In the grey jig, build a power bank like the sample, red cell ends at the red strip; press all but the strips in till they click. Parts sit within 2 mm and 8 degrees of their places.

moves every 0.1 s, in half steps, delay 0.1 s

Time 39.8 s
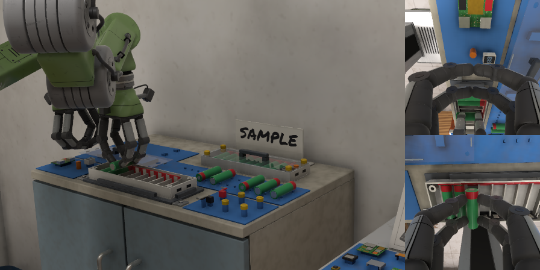C514 R456593576499600500577500437012t518486646i518514646m482514646r482486646e453538499 L431593597513599489564500577000t518508630i518495630m482494630r482507630e378543542

hold
hold
R500504500
R502510500500502498500
R502512499 Lt500498500
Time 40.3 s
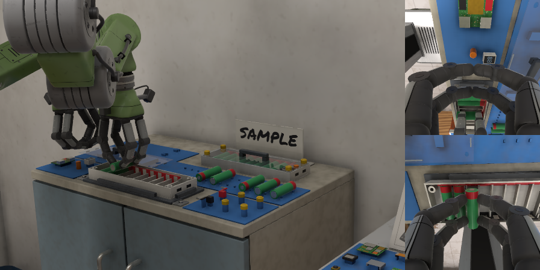C514 R456594576499600500577500436012t518486646i518514646m482514646r482486646e453538499 L431593597513599489564500577000t518508630i518495630m482494630r482507630e378543542

R500512498 Lm500501499
R500508498 Lt500498499r500499499
R500506498
Lm500502499
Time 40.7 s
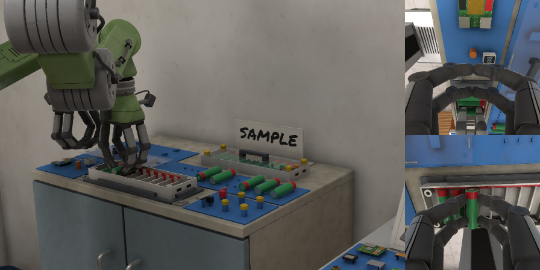C514 R457596576500600500577500436012t518486646i518514646m482514646r482486646e453539499 L431593597513599489564500577000t518507630i518494630m482493630r482507630e378543542

R499500498 Lr500498499
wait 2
Rt500508497i500488495m500489496r500511496
R500496498t500503499i500496499m500496499r500504499
R500494498t500499500i500501500m500501500r500499500
R499492498t500499500i500501500m500501500r500499500 Lt500499499
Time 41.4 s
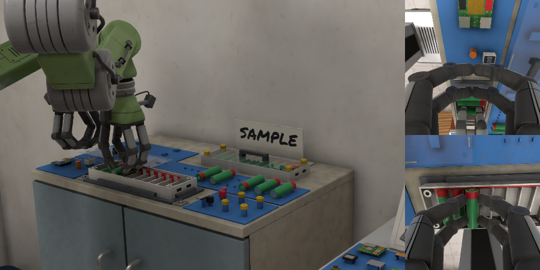C514 R457596576500600500577500436012t518486646i518514647m482514646r482486646e453539499 L431593597513599489564500577000t518507630i518494630m482493630r482507630e378543542

R499480498
R506468499 L501498496
R535468498t500499500i500501500 L512498486m500503499
R566478498m500501500r500499500 L527500476
